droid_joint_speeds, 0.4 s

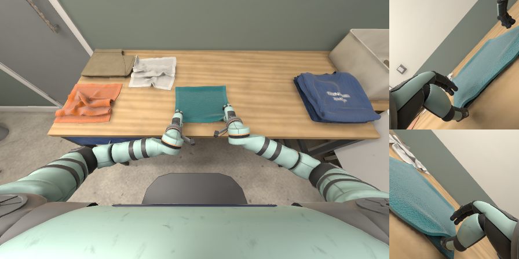R joints 23 40 -52 114 -3 -76 98, 480 -152 832, 47 0 -88, 88 -1 47, 39, tips 13 14 104, 18 65 105, 4 66 106. L joints 34 33 -69 113 2 -96 114, 445 70 832, 47 0 -88, -88 1 -47, 40, tips 13 -13 105, 18 -65 105, 3 -65 106. Torso joints 275. Base. Head 0 57. Camera 109 0 1382, 46 0 -89, 0 -100 0

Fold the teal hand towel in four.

[-0.10, 0.12, 0.19, 0.44, 0.50, -0.37, -0.18, 0.47, 0.000, -0.003, 0.000, 0.000, 0.004, 0.000, 0.000, 0.003, 0.000, -0.07, 0.06, 0.21, 0.38, 0.42, -0.34, -0.16, 0.46, 0.000, 0.003, 0.000, 0.000, -0.004, 0.000, 0.000, -0.005, 0.000, 0.002, 0.000, 0.000, 0.000, 0.00, 0.00]
